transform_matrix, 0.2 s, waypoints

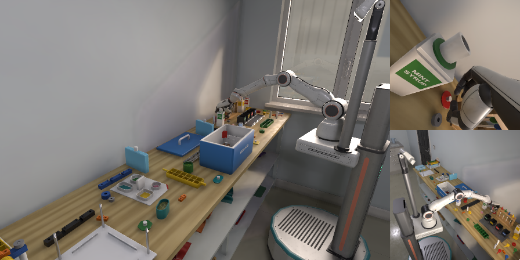R 930 -53 32, 15 -39 -91, 98 21 7, 7, tips 25 46 154, 25 87 156, 9 62 105, -14 58 94, -30 55 85. Base. Camera -318 1581 666, 65 -67 -35, -71 -70 2
matrix: -0.162 0.975 0.150 0.930 0.898 0.209 -0.387 -0.053 -0.409 0.073 -0.910 0.032; gripper: 0.007; thumb: 0.025 0.046 0.154; index: 0.025 0.087 0.156; middle: 0.009 0.062 0.105; ring: -0.014 0.058 0.094; little: -0.030 0.055 0.085
base: 0.000 0.000 0.000

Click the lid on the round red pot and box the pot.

matrix: -0.162 0.975 0.155 0.930 0.898 0.211 -0.387 -0.053 -0.410 0.076 -0.909 0.018; gripper: 0.006; thumb: 0.025 0.047 0.154; middle: 0.008 0.062 0.105; little: -0.029 0.056 0.084
